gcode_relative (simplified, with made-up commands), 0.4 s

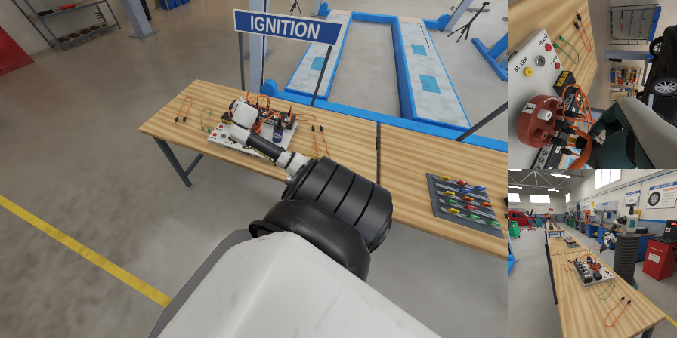R 451 -562 235, -1 -77 -64, 100 -1 0, 4, tips 15 33 124, 16 58 126, 7 45 62, -10 43 56, -22 42 51. Base. Head -52 55. Camera 34 -63 736, 35 -45 -82, -79 -61 0

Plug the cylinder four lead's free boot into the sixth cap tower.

G91 G1 X1.0 Y0.0 Z7.0 A0.0 B0.0 C0.0 S0.0
